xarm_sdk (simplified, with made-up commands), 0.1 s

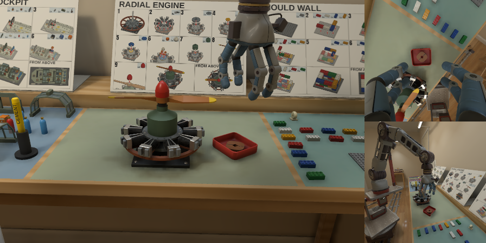R 874 111 161, 1 0 -100, -8 -100 0, 68, tips 19 -42 146, 18 42 146, -18 41 146, -18 -41 146. Base. Camera 390 -319 355, 55 74 -40, 81 -59 2
arm.set_servo_cartesian([873.8, 111.3, 161.3, -179.8, -0.3, -4.8])
arm.set_gripper_position(461)
arm.move_thumb(18.9, -42.3, 146.3)
arm.move_index(18.4, 42.1, 146.4)
arm.move_middle(-18.4, 41.3, 146.2)
arm.move_ring(-18.4, -41.4, 146.3)
base.move(0.0, 0.0, 0.0)

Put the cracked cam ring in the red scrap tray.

arm.set_servo_cartesian([873.2, 102.8, 212.4, -179.9, -0.1, -4.8])
arm.set_gripper_position(471)
arm.move_thumb(18.9, -43.1, 146.3)
arm.move_index(18.4, 43.4, 146.3)
arm.move_middle(-18.4, 42.5, 146.2)
arm.move_ring(-18.4, -42.6, 146.2)
base.move(0.1, -0.1, 0.0)
